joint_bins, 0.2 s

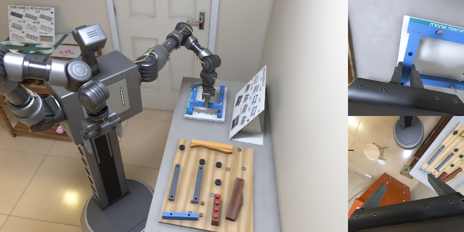R joints 162 17 -125 122 -42 52 -163, 363 -131 495, 0 0 -100, 0 100 0, 110. L joints 86 118 -110 118 -68 -9 125, 131 619 111, 0 0 -100, -61 79 0, 19. Torso joints 801. Base. Camera 1091 -397 1282, -58 46 -67, 63 77 -1

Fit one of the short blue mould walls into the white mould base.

128 128 128 128 128 128 128 255 130 129 113 119 141 126 123 20 128 128 128 128
